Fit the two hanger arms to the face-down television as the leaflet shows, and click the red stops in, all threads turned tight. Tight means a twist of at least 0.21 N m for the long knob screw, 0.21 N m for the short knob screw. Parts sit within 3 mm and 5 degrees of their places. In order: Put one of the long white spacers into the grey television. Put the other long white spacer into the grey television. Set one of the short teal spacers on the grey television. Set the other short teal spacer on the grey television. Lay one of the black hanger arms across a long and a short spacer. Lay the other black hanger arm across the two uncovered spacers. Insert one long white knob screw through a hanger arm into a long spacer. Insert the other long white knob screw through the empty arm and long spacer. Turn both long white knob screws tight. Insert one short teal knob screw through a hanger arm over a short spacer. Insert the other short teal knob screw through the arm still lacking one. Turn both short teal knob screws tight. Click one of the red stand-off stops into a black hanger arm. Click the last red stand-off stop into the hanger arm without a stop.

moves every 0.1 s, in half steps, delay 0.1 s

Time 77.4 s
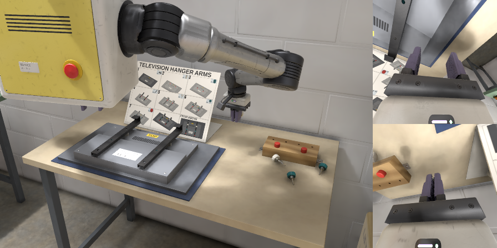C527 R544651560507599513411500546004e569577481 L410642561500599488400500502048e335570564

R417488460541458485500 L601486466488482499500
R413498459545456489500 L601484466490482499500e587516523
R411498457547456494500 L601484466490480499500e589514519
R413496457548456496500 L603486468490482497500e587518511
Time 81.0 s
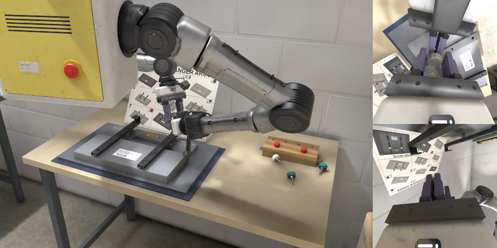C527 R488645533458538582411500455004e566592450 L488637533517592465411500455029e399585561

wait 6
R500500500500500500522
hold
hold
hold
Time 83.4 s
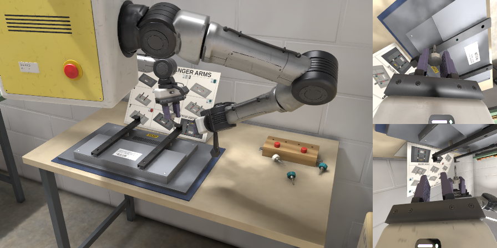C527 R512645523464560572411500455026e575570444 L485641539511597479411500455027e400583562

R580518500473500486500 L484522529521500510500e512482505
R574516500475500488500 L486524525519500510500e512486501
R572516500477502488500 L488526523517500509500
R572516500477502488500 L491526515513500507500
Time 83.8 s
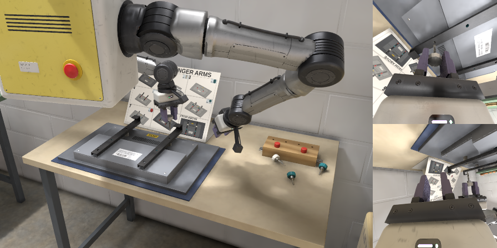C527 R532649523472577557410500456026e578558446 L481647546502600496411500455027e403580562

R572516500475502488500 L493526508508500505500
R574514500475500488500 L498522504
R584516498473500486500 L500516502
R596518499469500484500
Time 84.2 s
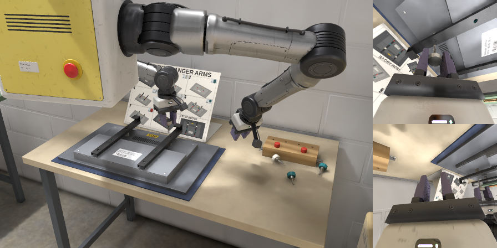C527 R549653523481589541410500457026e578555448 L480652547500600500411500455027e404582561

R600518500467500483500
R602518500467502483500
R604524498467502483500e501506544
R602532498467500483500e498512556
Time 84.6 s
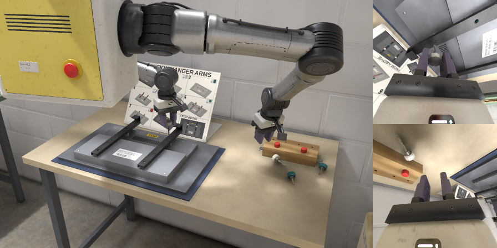C527 R572658522492598517410500457026e579556455 L480652547500600500411500455027e404582561

R588546501471500486500
R568568497477502488500
R538570499487502493500
R512556499494500496500
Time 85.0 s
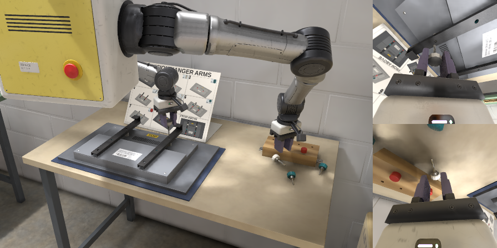C527 R587670522499600500409499458026e576563468 L480652547500600500411500455027e404582561

R502534500
R500512500
hold
hold
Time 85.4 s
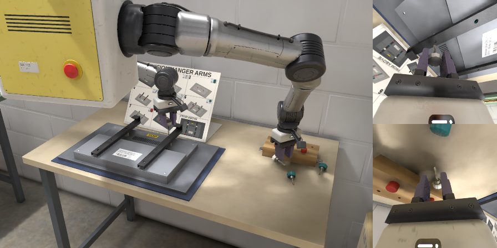C527 R587674522500600500409500458026e576566470 L480652547500600500411500455027e404582561

hold
L500502498
L500506496
L503510492
L502510494
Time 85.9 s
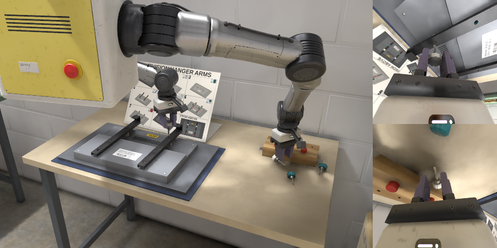C527 R587674522500600500409500458026e576566470 L481653546500600500411500455027e404583561

L500510498
L500510500
L500510500
L500512500
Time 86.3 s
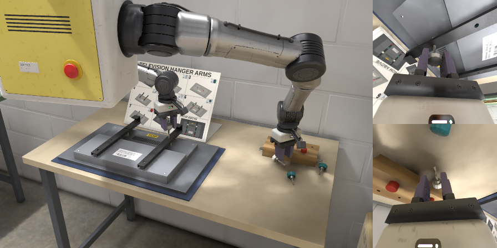C527 R587674522500600500409500458026e576566470 L481656545500600500411500455027e404584560

L500512500
L500510500
L500510500
L500512500
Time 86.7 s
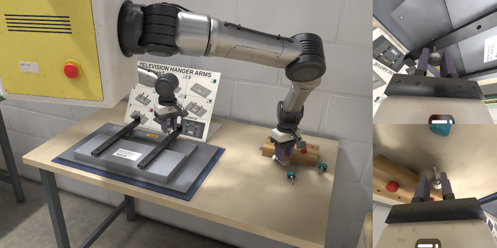C527 R587674522500600500409500458026e576566470 L481658545500600500411500455027e404585559

L500512500
L500512500
L500510500
L500510500
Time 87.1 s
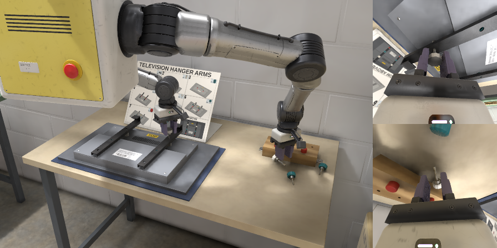C527 R587674522500600500409500458026e576566470 L481661545500600500411500455027e405587558

L500512500e504500498
L500512500
L500510500
L500510500
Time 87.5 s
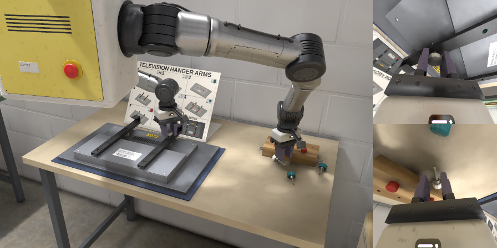C527 R587674522500600500409500458026e576566470 L481663546500600500411500455027e405587558

L500510500
hold
L500500500
hold
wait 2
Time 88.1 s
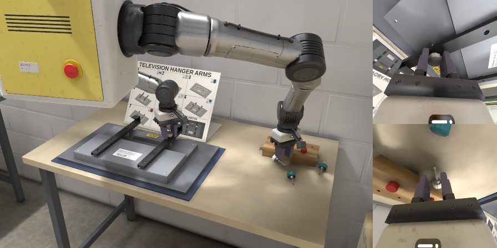C527 R587674522500600500409500458026e576566470 L481664545500600500411500455027e405588557

hold
hold
L500500500500500500521
hold
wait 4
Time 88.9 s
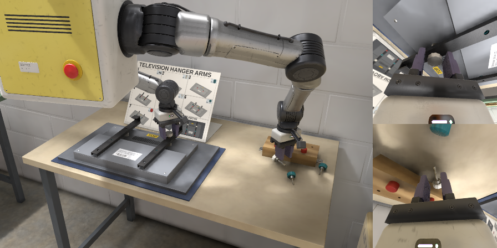C527 R587674522500600500409500458026e576566470 L481664546500600500411500455045e405588557

hold
hold
R498512500
R498526500
R498534500
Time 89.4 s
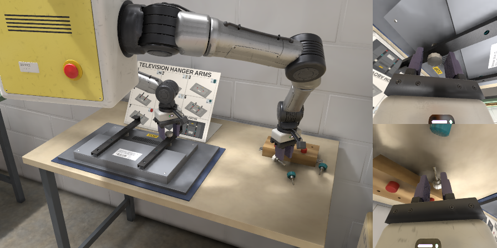C527 R587676522500600500409500458026e575567471 L481664545500600500411500455048e405588557

R498536500 L500500500
R500530500
R500520500
R500510500
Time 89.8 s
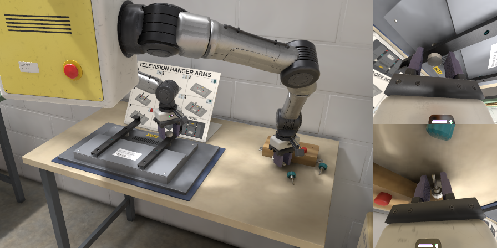C527 R587682522500600500409500458026e573571473 L481664545500600500411500455048e406588557

hold
hold
hold
R500500500500500500474
hold
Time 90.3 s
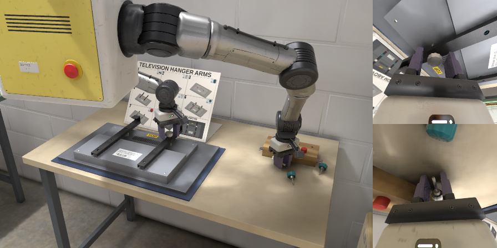C527 R587683522500600500409500458026e573572474 L481664545500600500411500455048e406588557

hold
hold
hold
hold
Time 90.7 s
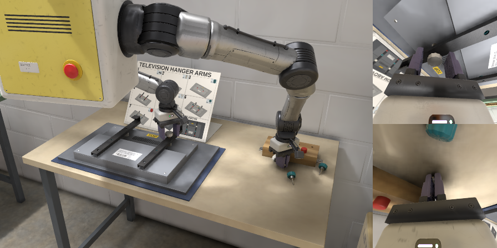C527 R587683522500600500409500458005e573572474 L481664545500600500411500455048e406588557

hold
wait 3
R500478500 L500488500
R500452500 L500476500
R498424500 L500462500
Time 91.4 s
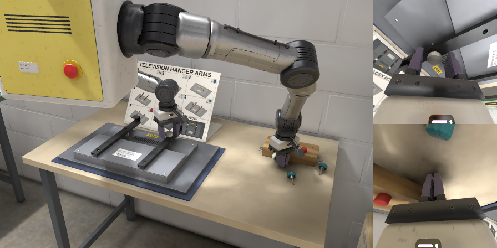C527 R587678522500600500409500458004e574569471 L481662545500600500411500455048e405587558

R492404501502500502500 L500452500
R482396505504498502500 L498448502
R469400510506498502500 L494448502498498500500
R447414514510496505500 L492448503496496498500e487470519
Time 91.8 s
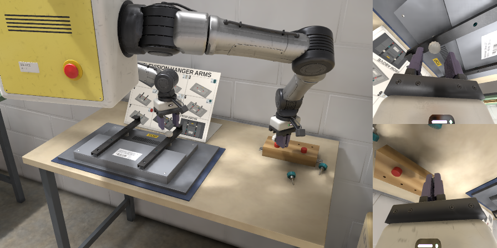C527 R583657523500600503410501457004e578557460 L480650546501600499411500454048e403582562

R422432520513492509500 L490448503496496498500
R404462525515490511500 L486448505494496498500
R394486526517490511500e502494506 L481452507492494497500
R392498526519490512500 L475458510490492495500
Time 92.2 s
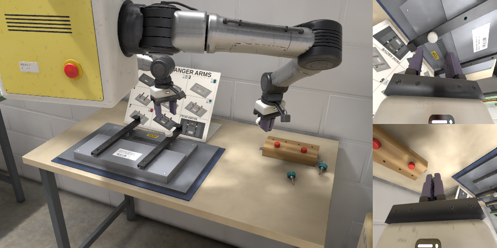C527 R563647528493599514413500451004e579554456 L477639547503600495413500451048e398576566

R391498530519488512500 L471462510488492493500
R390500528519488513500 L469472512488490493500
R390500526519490513500 L467484512487488493500
R390498526517490513500 L467492510487488491500e445502506
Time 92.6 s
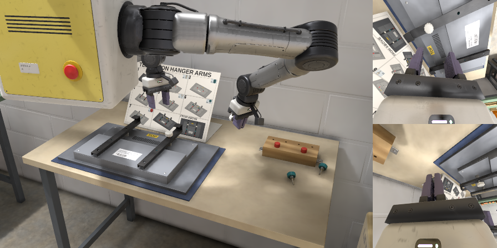C527 R539647534482595527417501444004e578557462 L471633549509599486417500444048e387576569

R390498526517488513500 L467496512489490491500
R392498526519488513500 L467498514489490491500
R392498526517490515500 L467500512487490491500
R390498526517490515500 L467500510489490491500
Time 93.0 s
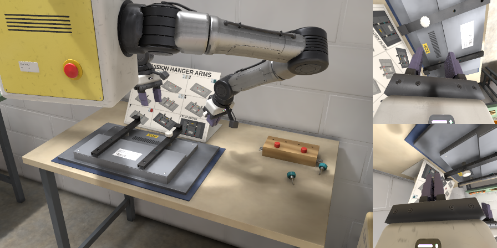C527 R515647540470588537422500438004e576563471 L463632552517596478422500438048e375577569

R392498526517490515500 L469500512489488491500
R392498524517490515500 L469500512489488489500
R390496524517488515500 L467500514489490489500
R390496526517488515500e464554547 L467500514489490489500
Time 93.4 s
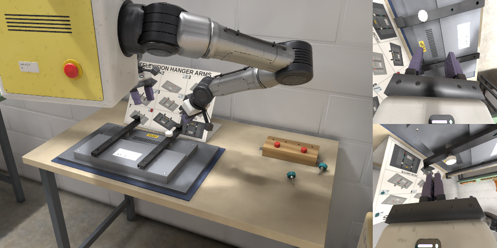C527 R494646545459580544427500432004e572572479 L457632554525593473427500432048e366579568

R392496526515490515500e458558547 L469498512489488489500
R392498524515490515500e455562543 L469498512491488489500
R392498524515490517500e449562540 L467500514491490489500
R394496524515490517500 L467498514491490489500
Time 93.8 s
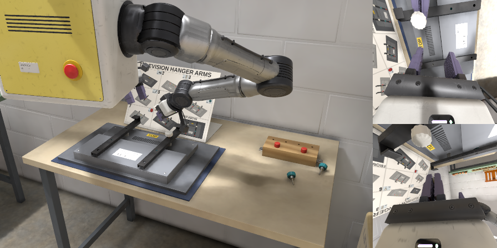C527 R467646552445567550433500426004e560588491 L449632557536587468433500426048e352582565

R400496522513490515500 L471498512491490489500
R421498516511492513500 L477500508493492491500
R447498510507494509500 L485500507494494494500
R478498504504498504500 L494500504
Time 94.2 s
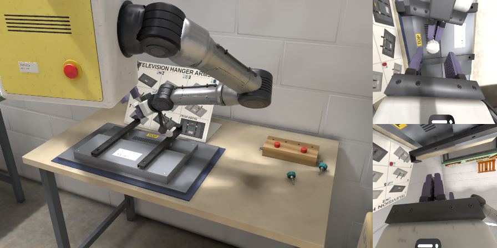C527 R449645556436557551438500422004e550598497 L444631560544583465438500422048e344583562

hold
R502500500
hold
L502502498
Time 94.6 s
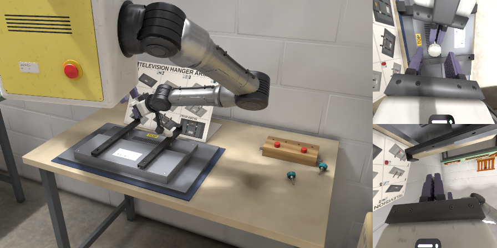C527 R448645556435557551438500422004e549599497 L444631560544583465438500421048e343583562

L511512493
L517524489
L517526489e518508501
L513520491
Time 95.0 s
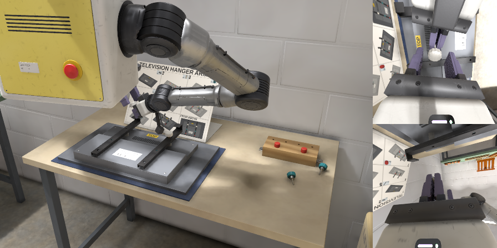C527 R448645556436557551438500422004e549599497 L447636558544583465438500421048e346585562

L506512494
hold
hold
hold
L500500502500500500460
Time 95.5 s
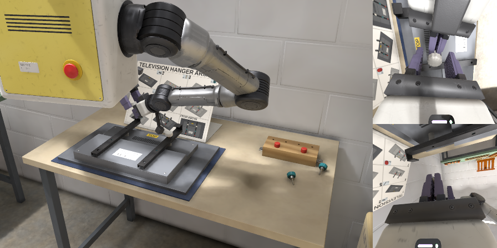C527 R448645556436557551438500422004e549599497 L447637557544583465438500421048e347586562

L500500500500500500460
L500500500500500500460
hold
L500500500500500500460
L500500500500500500464
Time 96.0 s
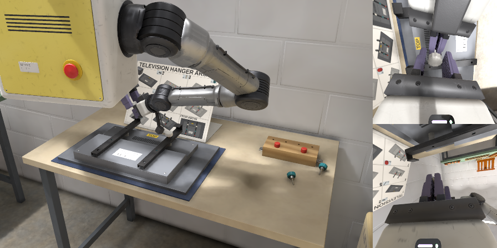C527 R448645556436557551438500422004e549599497 L447637557544583465438500421029e347586562

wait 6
R500500500500500500522
hold
hold
hold
hold
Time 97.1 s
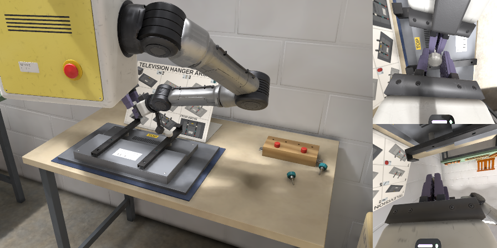C527 R448645556436557551438500422010e549599497 L447637557544583465438500421027e347586562

hold
hold
hold
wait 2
R515488489500500500522
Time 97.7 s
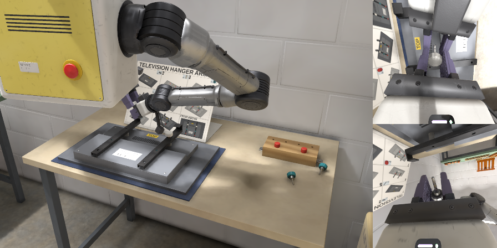C527 R448645556436557551438500422026e549599497 L447637557544583465438500421027e347586562

R532476476498498498500 L498500502502500502500
R548478470489486483500 L492506505507502511500
R556486470479474466500 L483516515517504519500
R556498480473468456500 L470524528528508532500
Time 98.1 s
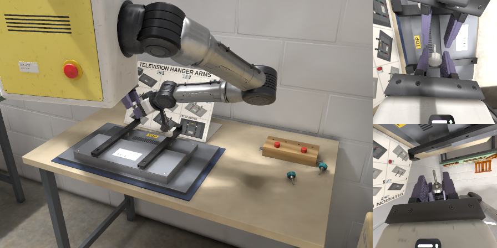C527 R456641551438565544443501418044e557584500 L446638558540586468437500422027e348584563

R551510486474466450500 L460530531535510543500
R549516488476464446500e471390586 L455536533539510545500
R551514490478464444500e460404579 L457540533537510543500
R549512494484460447500 L470542522526506528500
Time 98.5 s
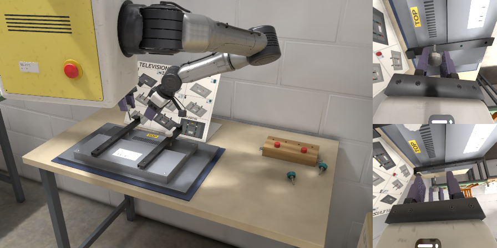C527 R468643547460590515467501406048e553560518 L437646565510599491432500427027e355579567

R545512493488454449500 L487538509511502513500
R537510495495448456500e465478535 L494524500
R530506498501442464500e474488524 L498508500
R522504498502438476500e481498515
